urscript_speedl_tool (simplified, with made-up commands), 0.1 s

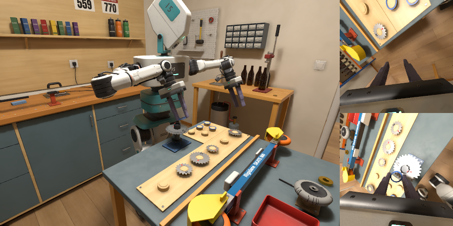R 62 339 828, 36 90 -24, -83 42 36, 43. L 432 349 1047, 33 90 -30, -27 39 88, 52. Base. Camera 481, 0 36 93, 100 0 0

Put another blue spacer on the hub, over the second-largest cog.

right: speedl(in_tool([0.069, 0.049, -0.014, 0.00, 0.00, 0.00]), a=5)
right: rq_move(189)
left: speedl(in_tool([0.000, 0.000, 0.000, 0.00, 0.00, 0.00]), a=5)
left: rq_move(151)
set_base([0.000, 0.000, 0.00])
